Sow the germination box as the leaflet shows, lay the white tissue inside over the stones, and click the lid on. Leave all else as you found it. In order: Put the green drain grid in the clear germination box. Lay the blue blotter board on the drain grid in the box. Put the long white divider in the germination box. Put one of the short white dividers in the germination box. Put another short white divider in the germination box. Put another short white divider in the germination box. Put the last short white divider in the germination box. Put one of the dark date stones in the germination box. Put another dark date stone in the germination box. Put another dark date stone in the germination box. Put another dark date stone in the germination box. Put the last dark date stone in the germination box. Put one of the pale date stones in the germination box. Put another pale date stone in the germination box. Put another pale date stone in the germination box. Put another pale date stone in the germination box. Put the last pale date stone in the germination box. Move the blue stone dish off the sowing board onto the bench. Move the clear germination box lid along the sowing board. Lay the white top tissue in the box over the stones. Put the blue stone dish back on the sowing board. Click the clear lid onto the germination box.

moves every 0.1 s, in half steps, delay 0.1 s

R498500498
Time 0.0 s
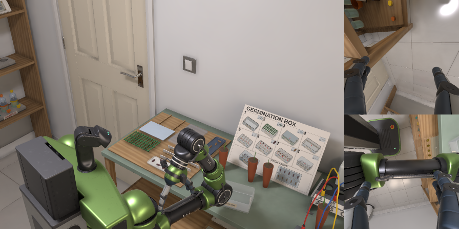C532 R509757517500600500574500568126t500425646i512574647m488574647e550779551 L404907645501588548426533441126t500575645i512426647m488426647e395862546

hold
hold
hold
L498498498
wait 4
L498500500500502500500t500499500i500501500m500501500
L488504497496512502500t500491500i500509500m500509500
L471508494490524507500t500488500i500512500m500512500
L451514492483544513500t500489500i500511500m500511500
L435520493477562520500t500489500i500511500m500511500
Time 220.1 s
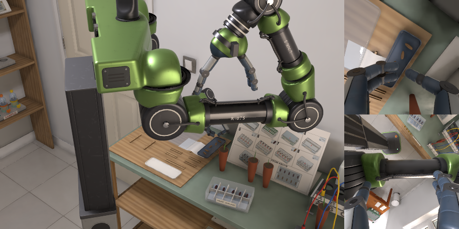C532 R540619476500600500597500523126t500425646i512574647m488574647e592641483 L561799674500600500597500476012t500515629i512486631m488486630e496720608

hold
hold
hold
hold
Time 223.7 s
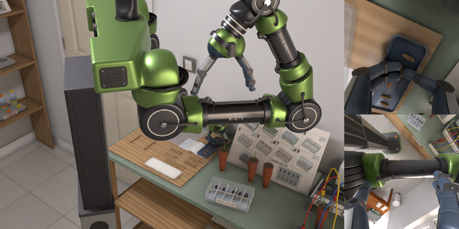C532 R539619475500600500598500522126t500425646i512574647m488574647e591641484 L562814676500600500593500464001t500510629i512492631m488492631e504711622

Li500501498m500501498
hold
hold
L498496496
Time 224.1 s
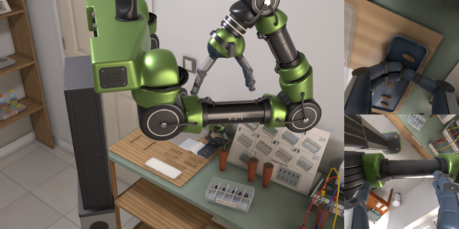C532 R539619475500600500598500522126t500425646i512574647m488574647e591641484 L562814676500600500593500464001t500510629i512492630m488491630e504711623

L498490496
L498480496
L498470498
L498462498
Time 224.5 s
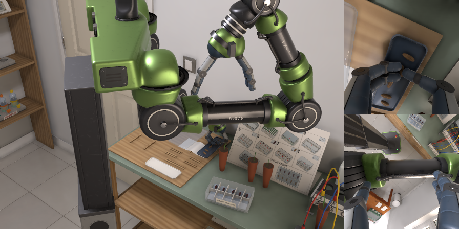C532 R539619475500600500598500522126t500425646i512574647m488574647e591641484 L562814676500600500593500464001t500510629i512492630m488491630e504712621

L498454498
L498460496
L498472496
hold
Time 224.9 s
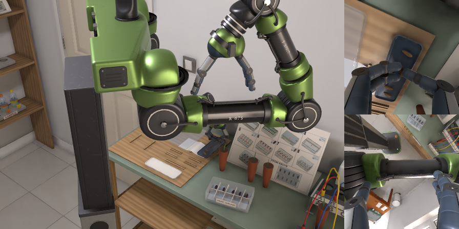C532 R539619475500600500598500522126t500425646i512574647m488574647e591641484 L562807676500600500593500464001t500510629i512492630m488491630e501715617

hold
hold
hold
L479492490500500502500
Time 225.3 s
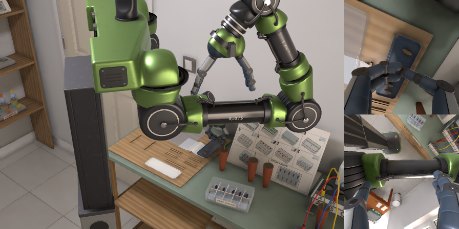C532 R539619475500600500598500522126t500425646i512574647m488574647e591641484 L562806676500600500593500464001t500510629i512492630m488491630e500716616

L456484477502500504500
L422474454503500508500
L399464434505502510500
L385460411505502512500
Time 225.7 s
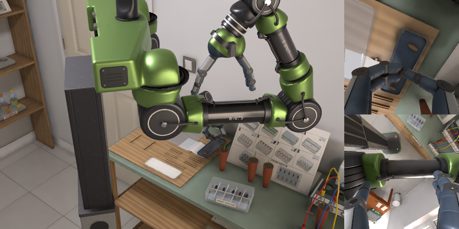C532 R539619475500600500598500522126t500425646i512574647m488574647e591641484 L556804673498600501593502464001t500510629i512492630m488491630e495720610

L383460393505502516500
L394466374507500517500
L409474361508500519500
L430482347508502521500
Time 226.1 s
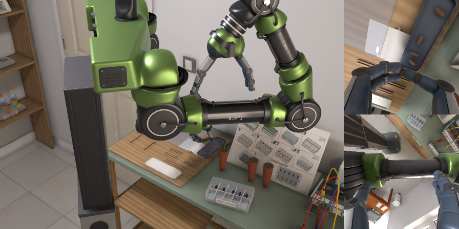C532 R539619475500600500598500522126t500425646i512574647m488574647e591641484 L538798657491600504593510464001t500510629i512492630m488491630e481728589

L448488340508502521500
L467492334508502521500
L483498333508502521500
L503502333508500519500
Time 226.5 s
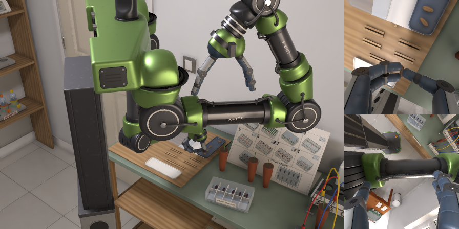C532 R539619475500600500598500522126t500425646i512574647m488574647e591641484 L528795631479597509590523464001t500510629i512492630m488491630e466728569

L523504336506500520500
L548506344505500518500
L569508350505502518500
L588510365505502514500
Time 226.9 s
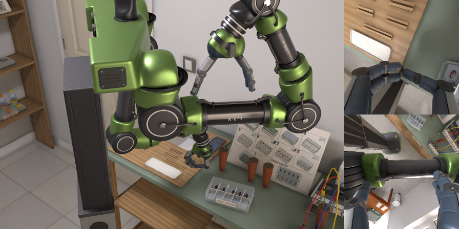C532 R539619475500600500598500522126t500425646i512574647m488574647e591641484 L532796602467593515586536465001t500510629i512492630m488491630e456727572

L597510380503500512500
L587508405501500508500
L569506431500500506500
L541502459
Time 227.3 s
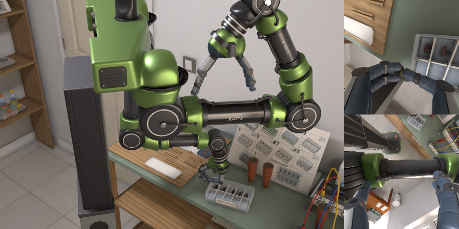C532 R539619475500600500598500522126t500425646i512574647m488574647e591641484 L545797584461590518583543465001t500510629i512492630m488491630e466728577

hold
hold
hold
L500500502498498500500
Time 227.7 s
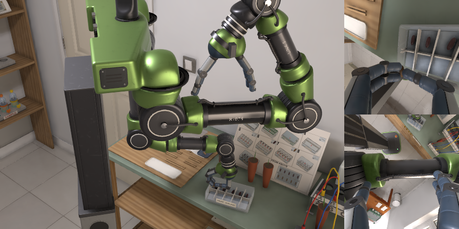C532 R539619475500600500598500522126t500425646i512574647m488574647e591641484 L550798579459590518583544465001t500510629i512492630m488491630e472728577

hold
L500500500
L498512500
L498534500
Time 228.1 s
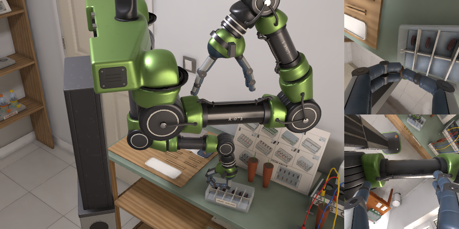C532 R539619475500600500598500522126t500425646i512574647m488574647e591641484 L551798579459590517583544465001t500510629i512492630m488491630e473728577

L498550500
L498556500
L498544500
L498528500
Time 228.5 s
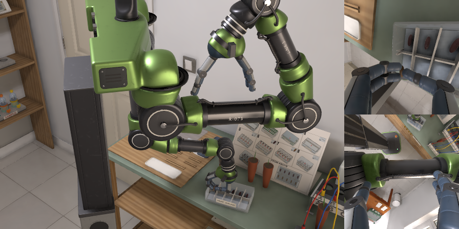C532 R539619475500600500598500522126t500425646i512574647m488574647e591641484 L551805579459590517583545465001t500510629i512492630m488491630e474728577

hold
hold
hold
hold
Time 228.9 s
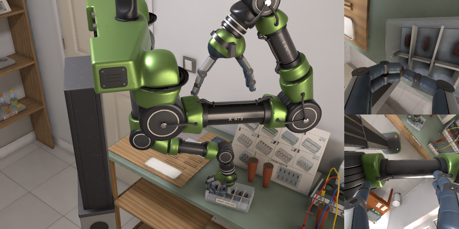C532 R539619475500600500598500522126t500425646i512574647m488574647e591641484 L551808579459590517583544465001t500510629i512492630m488491630e475728577

hold
hold
hold
hold
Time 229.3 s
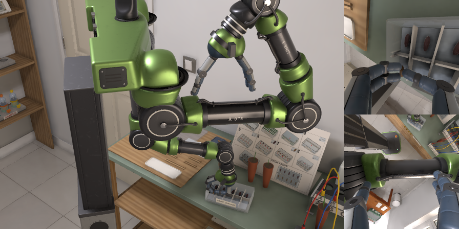C532 R539619475500600500598500522126t500425646i512574647m488574647e591641484 L550808579459590517583544465001t500510629i512492630m488491630e475728577

Lt500499500i500501500m500501500
Lt500499500i500501500m500501500
Lt500502500i500498500m500498500
Lt500503500i500497500m500497500
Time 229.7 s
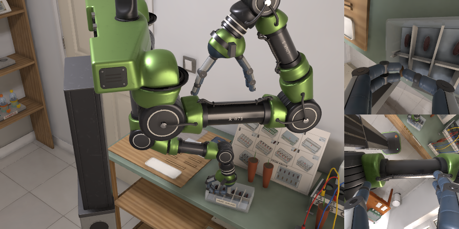C532 R539619475500600500598500522126t500425646i512574647m488574647e591641484 L551808579459590517583544465001t500510629i512491631m488491631e475728577

Lt500505500i500495500m500495500
Lm500496500
Li500497500
hold
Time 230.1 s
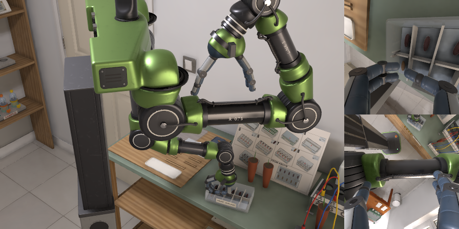C532 R539619475500600500598500522126t500425646i512574647m488574647e591641484 L550808579459590517583544465010t500514629i512487631m488487631e475728577

L498486502
L498464502
L479446514498500498500
L447438536496502496500
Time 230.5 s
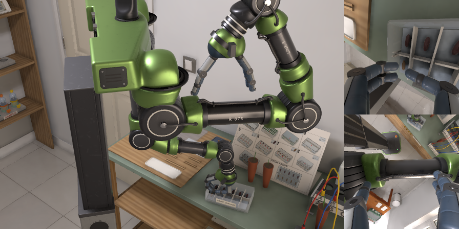C532 R539619475500600500598500522126t500425646i512574647m488574647e591641484 L551805580459590517583544465012t500515629i512486631m488486631e473728577

L411448565493504492500
L384462587493508490500
L380478608491510489500
L393486627491512487500
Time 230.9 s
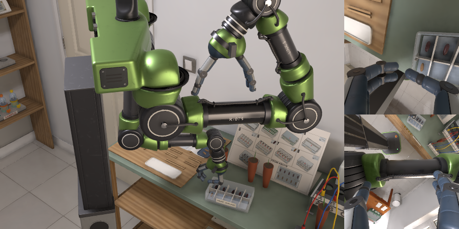C532 R539619475500600500598500522126t500425646i512574647m488574647e591641484 L540798588463592514584540462012t500515629i512486631m488486631e460727576

L417492643489514485500
L444494655489516483500
L468498663488518481500
L487500670488518479500
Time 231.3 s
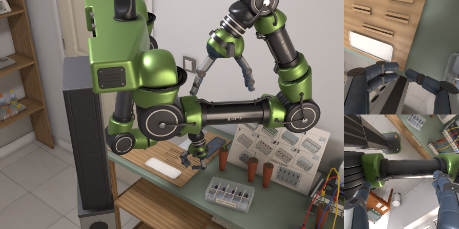C532 R539619475500600500598500522126t500425646i512574647m488574647e591642484 L524796613473596510583528452012t500515629i512486631m488486631e458726564

L507504672488518479500
L527508670490518479500
L550514661490518481500
L573522647492516481500
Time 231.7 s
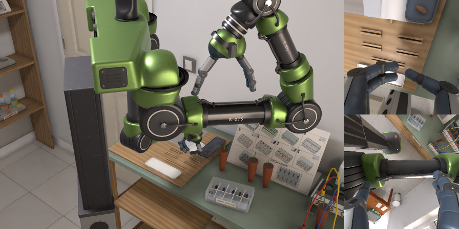C532 R539619475500600500598500522126t500425646i512574647m488574647e591641484 L525797637485599505581516444012t500515629i512486631m488486631e471728573

L596528625493516483500
L610532604495512484500
L608530578495510486500
L591524555497508490500
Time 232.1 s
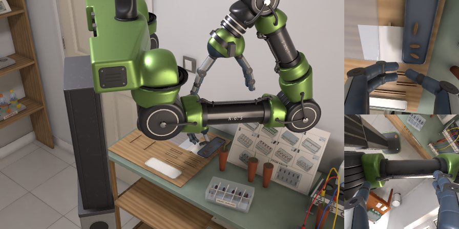C532 R539619475500600500598500522126t500425646i512574647m488574647e591641484 L540802660495600501577505436012t500515629i512486631m488486631e486725598

L561516531
L531506514500502496500
L510500503
hold
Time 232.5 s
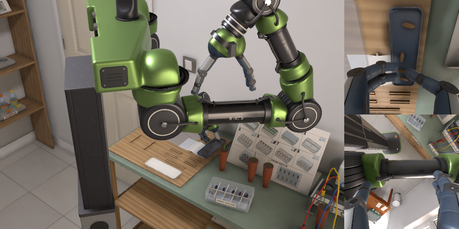C532 R539619475500600500598500522126t500425646i512574647m488574647e591641484 L552805667499600499575500433012t500515629i512486631m488486631e495720611

hold
hold
L504518506
L507538513502498498500
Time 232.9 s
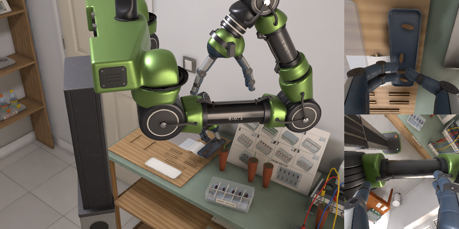C532 R539619475500600500598500522126t500425646i512574647m488574647e591641484 L553805667500600499575500434012t500515629i512486631m488486631e495720611

L507546513
L505542508
L504530502
L504520496
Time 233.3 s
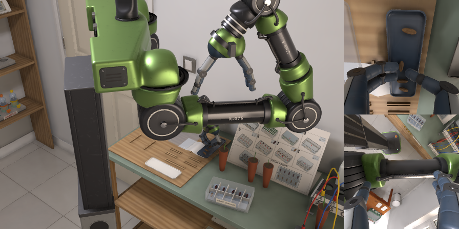C532 R539619475500600500598500522126t500425646i512574647m488574647e591641484 L554812669500600500575500434012t500515629i512486631m488486631e499717616

L502510494
hold
hold
Lm500499501
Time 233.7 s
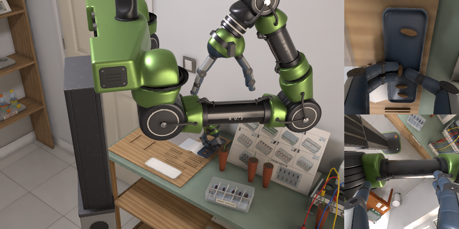C532 R539619475500600500598500522126t500425646i512574647m488574647e591641484 L555814669500600500575500434011t500515629i512486630m488487630e500715618

Lt500501501
hold
Lt500496500i500505500m500504500
hold
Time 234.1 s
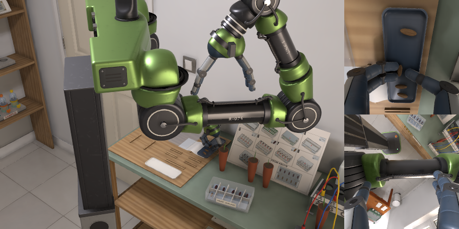C532 R539619475500600500598500522126t500425646i512574647m488574647e591641484 L555814669500600500575500434011t500515629i512486630m488486630e500715618

Lt500495500
Lt500496501i500505500m500504501
Lt500496501i500505500m500504501
Lt500501500i500501500m500499500
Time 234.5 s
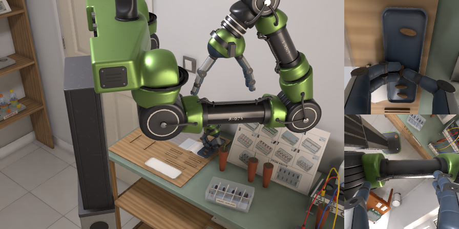C532 R539619475500600500598500522126t500425646i512574647m488574647e591641484 L555814669501600500575500434002t500510629i512491631m488491631e500715618

Lt500499499i500501499m500500499
hold
Li500500499
hold
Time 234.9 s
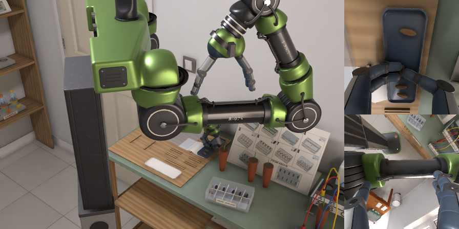C532 R539619475500600500598500522126t500425646i512574647m488574647e591641484 L555814669501600500575500434002t500510629i512492631m488491630e500715618

L496498498
L496492498
L496482498
L498472498
